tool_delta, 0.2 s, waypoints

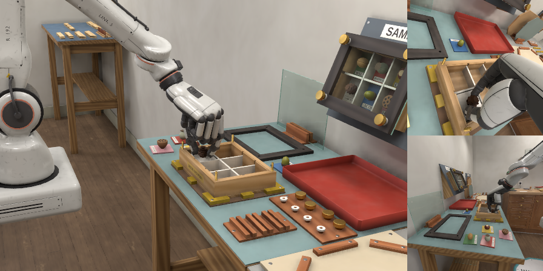R 3 493 1285, 1 100 3, 91 0 -41, 10, tips 21 45 176, 22 89 178, 9 64 89, -14 61 79, -31 60 72. Base. Camera 555, 0 33 94, 100 -1 0

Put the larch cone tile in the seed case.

R498501510503503500490t501507498i501491498m500500500r500500500l501499500 B500500500
